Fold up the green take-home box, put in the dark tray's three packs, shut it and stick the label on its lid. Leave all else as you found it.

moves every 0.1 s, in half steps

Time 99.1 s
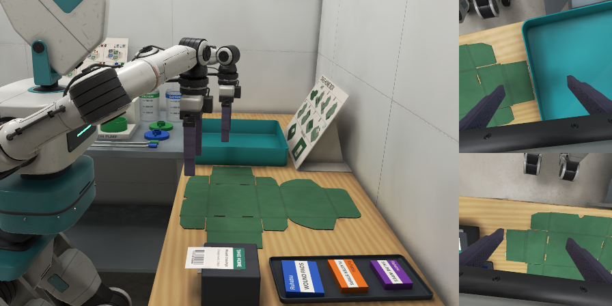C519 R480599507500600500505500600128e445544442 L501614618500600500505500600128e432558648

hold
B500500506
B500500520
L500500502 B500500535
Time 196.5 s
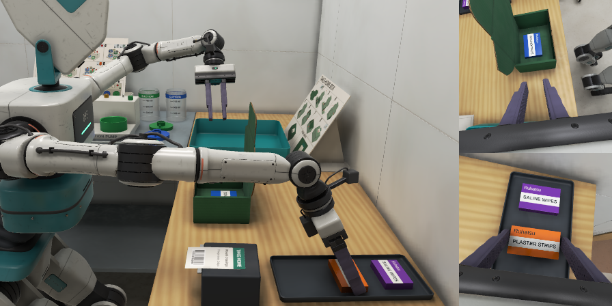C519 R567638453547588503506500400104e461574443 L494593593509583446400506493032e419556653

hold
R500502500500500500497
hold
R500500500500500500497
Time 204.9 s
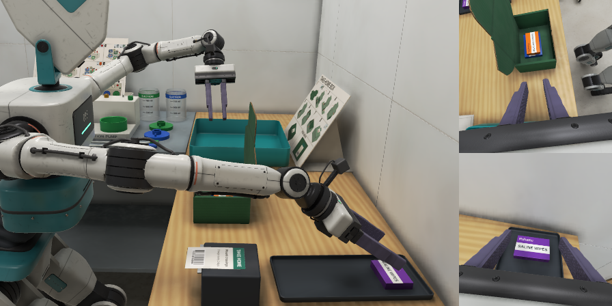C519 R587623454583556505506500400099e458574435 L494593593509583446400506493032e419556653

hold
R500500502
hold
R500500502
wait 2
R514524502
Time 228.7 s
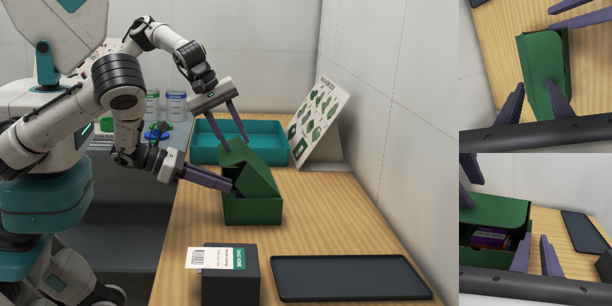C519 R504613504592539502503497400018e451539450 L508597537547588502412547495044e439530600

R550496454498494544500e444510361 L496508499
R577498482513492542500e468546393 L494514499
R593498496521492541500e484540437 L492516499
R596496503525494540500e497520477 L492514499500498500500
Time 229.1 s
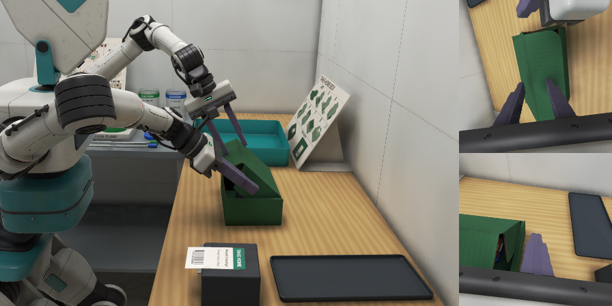C519 R521612500575565512508509401000e443544427 L507599537547588502412547495044e439530601

R596494507525494540500 L492514497
R595494511525494540500 L492514497
R586498522524494535500 L494510497
R570506538522492533500
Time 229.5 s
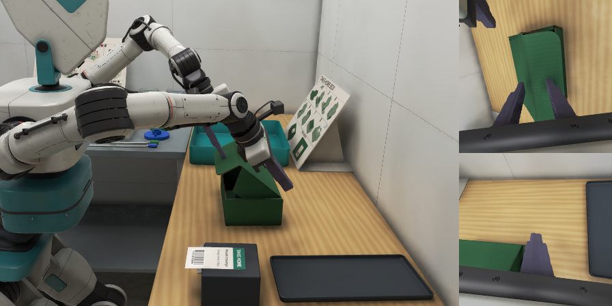C519 R541611504553580528506530405000e449549432 L505601537547588503412547495044e439530601

R544518562516490532500 L500502500
R521526584512490530500
R505530598508490527500
R499534601507490523500
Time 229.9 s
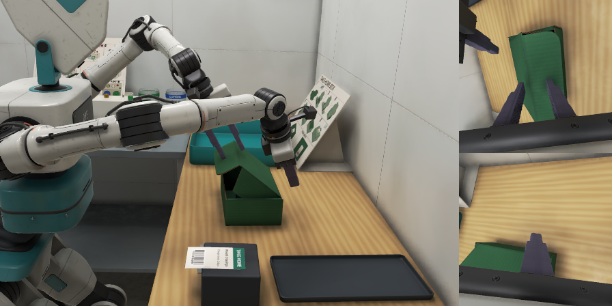C519 R545615519533586538505539408000e461559451 L505601537547588503412547495044e439530601

R494540594506492519500
R491542580504494515500
R490548559
R488550543
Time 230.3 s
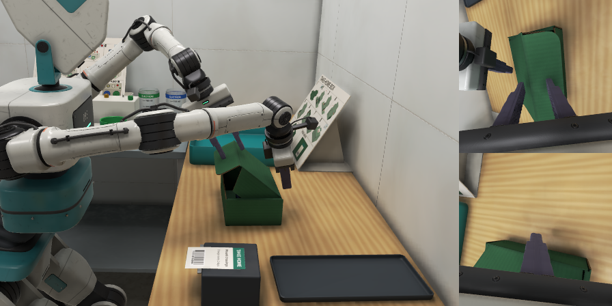C519 R543626538521588542505542410000e465567468 L505601537547588503412547495044e439530601

R493532521
R497510508
hold
hold
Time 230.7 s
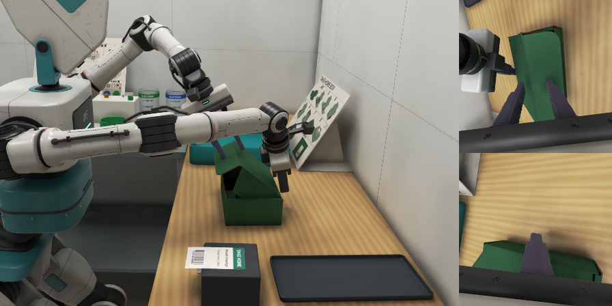C519 R542628540522588542505542410000e465568469 L505601537547588503412547495044e439530601

R492500499 L510512499
R486500498 L518520500
R490500499 L522526501
L522524501
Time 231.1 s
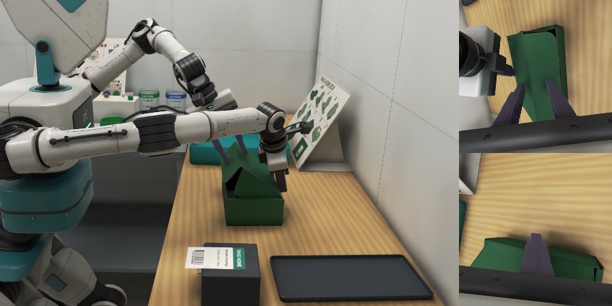C519 R541628539523588542505542410000e465567466 L508605537547588503412547495045e441532600

L520524501
L516524502
L508524501
L500522500
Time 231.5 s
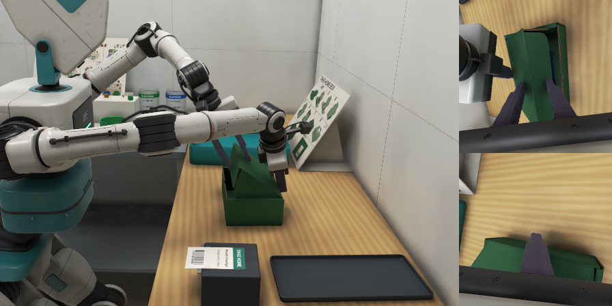C519 R541628539523588542505542410000e465567466 L510609537546589503412546495045e443534599

L492520499e497496496
L486524500500500500503
L482530500499500506500
L480532499498498512506
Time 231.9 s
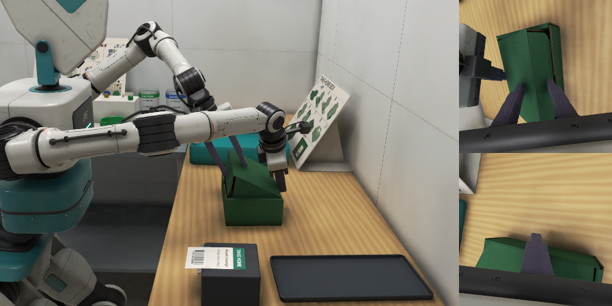C519 R540628539522588542505542410000e465567466 L507614537545589502411545494052e442534599

L482532500499500522500
L486534500498500530500
L490534499498500528500
L492532499499500524500
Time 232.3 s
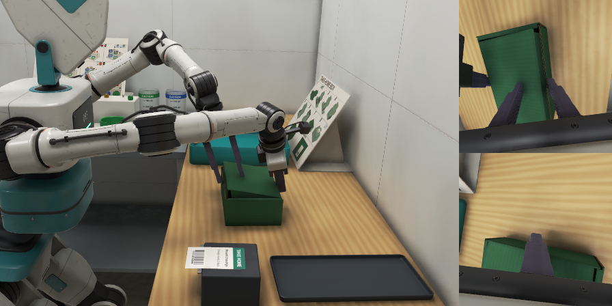C519 R540628540522588542505542410000e465567466 L504621537528596502404528494052e446540599

L496528499500500518500
L498524500499500510503
L500516500499500504500
hold
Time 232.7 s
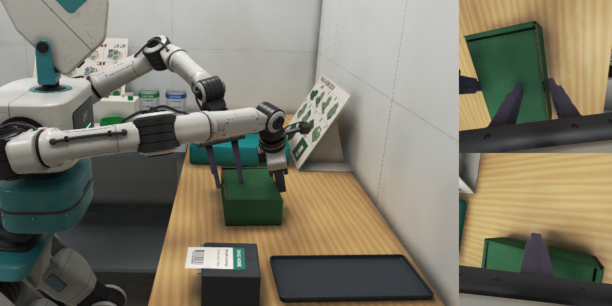C519 R540628540522588542505542410000e465567466 L504624537522598501403522494052e449544598

hold
hold
L500502500
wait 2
R513462481 L500474500500500502496
R519426462498496498524 L498448500500500502460
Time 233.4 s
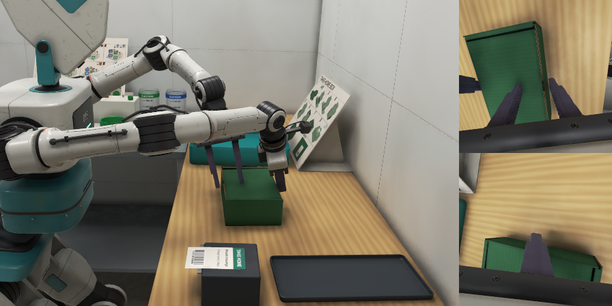C519 R541626538522588542505542410000e465566466 L504623537521598501402521494055e449544598

R501422444492488485500 L498446498500500500460
R479440431487480474500 L498464500500500500460
R468448419484476468500e460442388 L498480498
R463452416482474465500 L500492500500500500466
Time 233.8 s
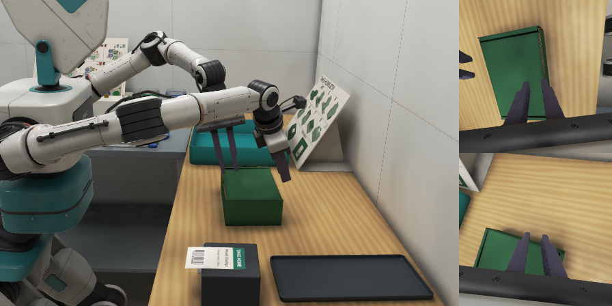C519 R538611523532587538524532408024e459555449 L503614536521598501402521494015e447541598

R458458420482472465500
R456464420482472467500 L506500503
R452472419482470469500 L527492510
R448482418482470471500 L552484521500500498500
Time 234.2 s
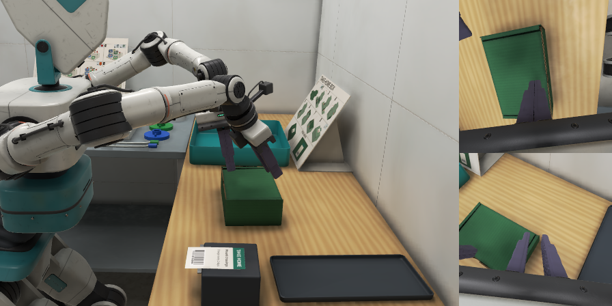C519 R529602505547581535549510413024e446550426 L506613537521598501402521494000e448541597

R446494418479470475500 L563480527
R444504420479468477500 L565480525500500498500
R442510420479468479500e423532425 L563480525
R440512417479470479500 L563480525
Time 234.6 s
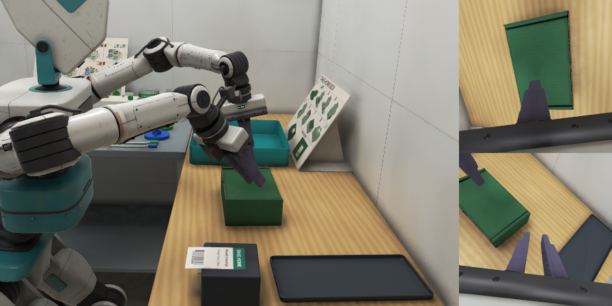C519 R518602490554577535565489425024e430556408 L518609542521598501403521494000e450545593

R440510419479470479500 L565480525501500496500
R440512417477468479500 L561482524
R440512417477468479500 L536488515
R440510417479468479500 L513496506
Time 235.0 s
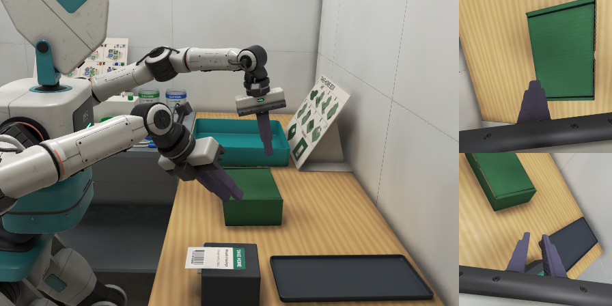C519 R503604470559572536577462448024e409570395 L531605548522597501403522494000e452551586

R438512417479468479500
R438512417479470479500
R440512417479470479500
R440512419479468479500e410586512 L500498500
